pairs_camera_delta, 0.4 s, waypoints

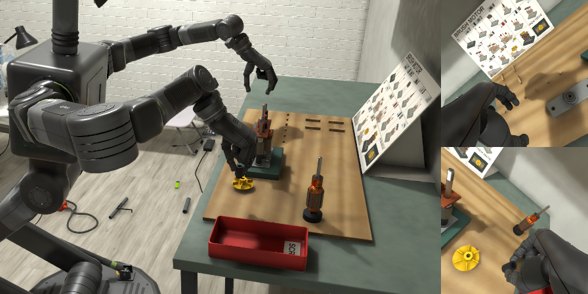R 44 46 1013, -2 90 44, 98 10 -17, 3, tips 15 34 124, 16 60 125, 7 45 62, -10 42 56, -22 41 51. L 128 -196 1457, -1 90 44, -98 -10 17, 51, tips 15 -14 125, 24 -79 125, 6 -80 125, -10 -40 66, -22 -39 59. Base. Camera 601, 2 -90 -44

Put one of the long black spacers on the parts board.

R: position x=-16 y=+68 z=-6 rotation rx=+0.3 ry=-0.2 rz=+0.2 grip=-3 thumb thumb_x=+1 thumb_y=+10 thumb_z=-3 index index_x=+2 index_y=-10 index_z=-3 middle middle_x=+0 middle_y=-1 middle_z=+1 ring ring_x=+0 ring_y=+0 ring_z=+0 little little_x=+0 little_y=+0 little_z=+0 | L: position x=+0 y=+0 z=+1 rotation rx=+0.0 ry=+0.0 rz=-0.1 thumb thumb_x=+0 thumb_y=+0 thumb_z=+0 index index_x=+0 index_y=+0 index_z=+0 middle middle_x=+0 middle_y=+1 middle_z=+1 ring ring_x=+0 ring_y=+0 ring_z=+0 little little_x=+1 little_y=+0 little_z=-1 | base forward=+0 left=+0 turn_left=+0.0
